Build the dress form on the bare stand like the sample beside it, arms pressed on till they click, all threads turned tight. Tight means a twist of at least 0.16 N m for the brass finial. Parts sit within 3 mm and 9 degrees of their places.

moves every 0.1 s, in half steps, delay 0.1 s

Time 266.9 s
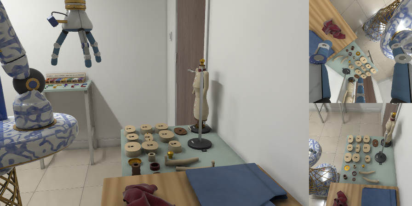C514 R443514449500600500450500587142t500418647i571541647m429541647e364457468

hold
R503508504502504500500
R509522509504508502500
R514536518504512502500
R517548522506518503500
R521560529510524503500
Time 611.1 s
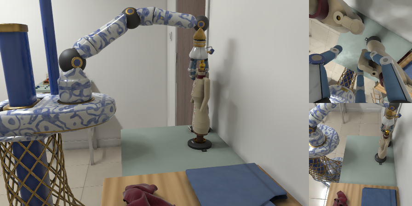C514 R554546560498599512507513401050t500442647i518509648m482510648e474475559

R498500500
R502502500
R504502500
hold
R500502502
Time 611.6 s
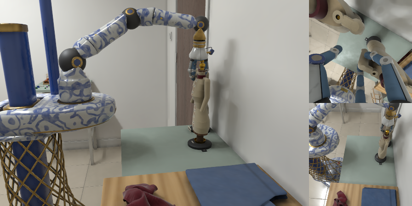C514 R554546560498599512507513401050t500442647i518509648m482510648e474476560

hold
hold
R500502500
hold
hold
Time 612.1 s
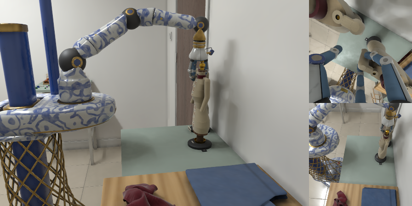C514 R554547560498599512507513401050t500442647i518509648m482510648e474476560

hold
Ri504503500m496503500
Ri504502499m496502499
Ri504502499m496502499
Ri504502499m496502499
Ri505503500m496503500
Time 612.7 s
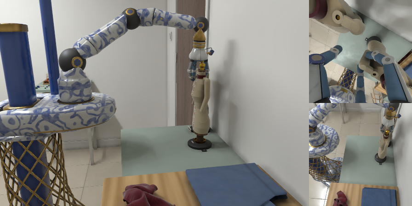C514 R554547560498599512507513401055t500442647i521511647m479512648e474476560

Ri505504500m496503500
Ri505504500m496503500
Ri505504500m496503500
Ri505503500m495503500
Ri506503500m495503500
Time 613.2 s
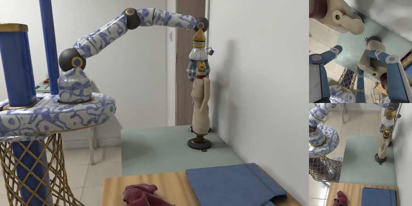C514 R554547560498599512507513401065t500442647i528516647m473516648e474476560

Ri506503500m495502500
Ri506503499m495503499
R500496498i504503499m495503499
R501482490i503502500m495503500
R503466476500498500500m497502500
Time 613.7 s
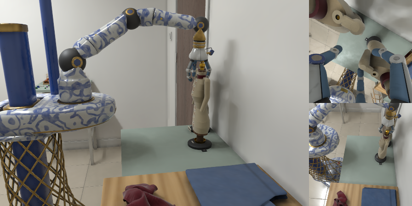C514 R554547560498599512507513401076t500442647i536520646m466520647e474476560

R503462462496498500500
R506466450492496499500
R507470440490494499500
R508474433488494497500
R508480436488494497500
